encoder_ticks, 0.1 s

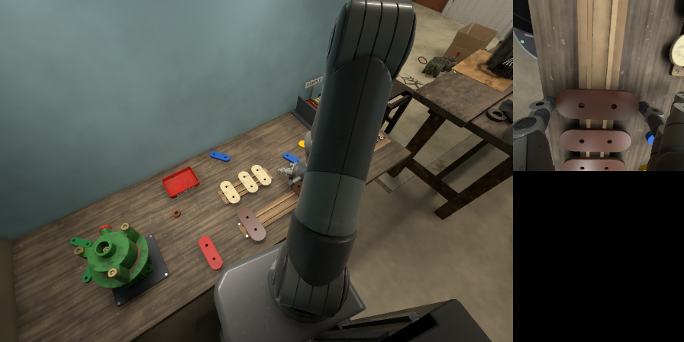R joints 37 35 0 130 -1 17 -54, 381 -233 28, 1 1 -100, 98 18 1, 144, tips 0 -86 176, 30 125 157, 0 81 178, -30 121 161. Torso joints 794. Base. Head -23 55. Camera 7 128 852, 53 -22 -82, -39 -92 0
2464,2445,2048,3527,2033,2240,1437,144,0,-86,176,30,125,157,0,81,178,-30,121,161,794,0,0,2048,1788,2673

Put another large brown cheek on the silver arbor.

2464,2445,2048,3527,2033,2241,1437,127,0,-78,179,30,117,163,0,67,181,-30,117,164,794,0,0,2048,1788,2673
